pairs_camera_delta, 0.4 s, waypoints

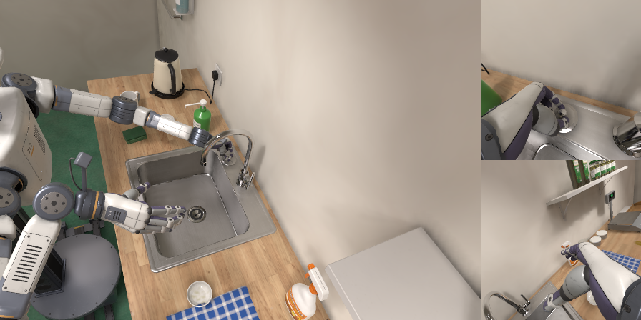R -185 93 736, 48 -14 87, 79 49 -36, 96, tips 15 -12 123, 21 106 124, 4 106 125, -13 107 122, -28 104 102. L -52 -14 1431, 31 75 58, -42 66 -62, 6, tips 15 -32 124, 16 -61 125, 7 -44 67, -10 -40 60, -21 -40 54. Base. Camera 2032, 14 -63 -76

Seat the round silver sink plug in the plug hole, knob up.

R: position x=+0 y=+0 z=+0 index index_x=+0 index_y=+0 index_z=+0 ring ring_x=+0 ring_y=+0 ring_z=+0 | L: position x=-39 y=+10 z=-40 rotation rx=-0.7 ry=+3.2 rz=+3.8 grip=-6 thumb thumb_x=+1 thumb_y=-9 thumb_z=-2 index index_x=+1 index_y=+9 index_z=-2 middle middle_x=+0 middle_y=+0 middle_z=-4 ring ring_x=+0 ring_y=-1 ring_z=-3 little little_x=+0 little_y=-1 little_z=-2 | base forward=+0 left=+0 turn_left=+0.0
